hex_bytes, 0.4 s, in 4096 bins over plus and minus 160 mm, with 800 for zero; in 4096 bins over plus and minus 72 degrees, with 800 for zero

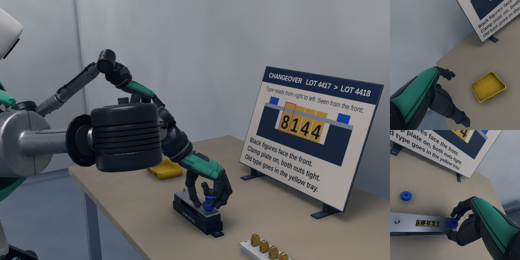R 13 443 980, -1 100 2, 100 1 7, 30, tips 15 25 124, 23 69 125, 6 69 125, -10 40 66, -21 39 60. L -167 353 1399, 0 100 0, -88 0 -48, 96, tips 15 12 123, 23 -106 124, 6 -106 125, -10 -40 66, -21 -39 60. Base. Camera 511, -1 27 96, 100 4 0

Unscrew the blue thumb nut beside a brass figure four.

8068158077F4809DB2B08800800800800800800800800800800800800800800800800800800800800800000800800800800800800800800800800800800800800800800800800
